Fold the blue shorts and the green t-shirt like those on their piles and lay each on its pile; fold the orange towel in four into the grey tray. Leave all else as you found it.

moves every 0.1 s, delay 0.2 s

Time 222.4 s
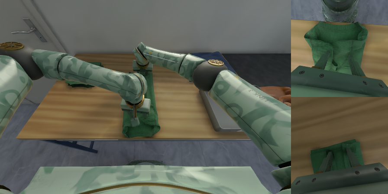C555 R496614377497592539600502501044e549551306 L491611300502600500401502516060e420538305 E500555

R492500499 L488500500500500501500
R493499500501499501503 L488498501500500502500
R497489498500499501500 L488490501
R502478497499500501506 L490480501
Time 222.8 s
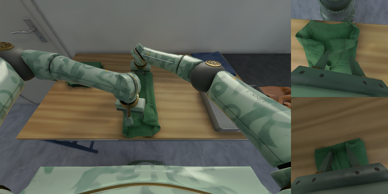C555 R492614377496591540600504501044e547551306 L486611300501600500401501516060e415538304 E500555

R506471496498500500500 L492473501e489484496
R508471495497500500500 L491472502
R521477493497498499500 L479479503
R538485491496496497505 L465486505
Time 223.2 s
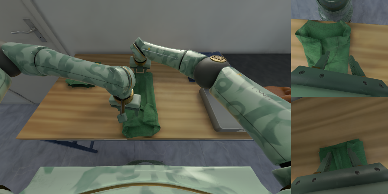C555 R492606376495592539600505502050e550547307 L481604301500600500401500516060e410532302 E500555

R549490489496495496500 L458490505
R551491488496494496500 L456491505
R551492488495494496500 L456492505
R552492488495495496505 L455492505
